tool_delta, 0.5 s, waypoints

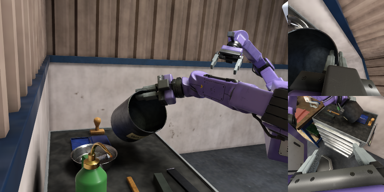R 370 88 1059, -45 66 -59, -85 -12 52, 94. L -3 178 799, -93 28 24, -7 -77 64, 13. Camera 405, 1 22 97, 100 -6 0

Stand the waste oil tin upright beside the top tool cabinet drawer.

R500500500 L474495498528482535487
